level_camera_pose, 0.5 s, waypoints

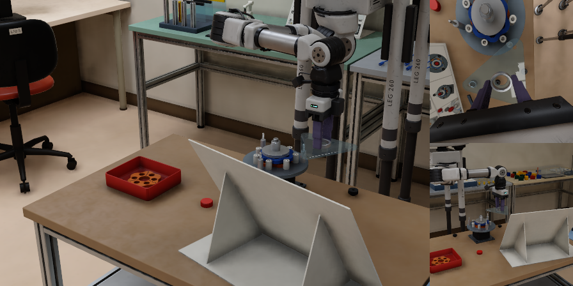R 255 636 1458, 0 100 -1, 56 1 83, 43. Base. Camera 1591, -1 40 92, 100 1 0
R564659614500600499556501583043 B500500500

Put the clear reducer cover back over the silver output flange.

R540658631500600499556500583033
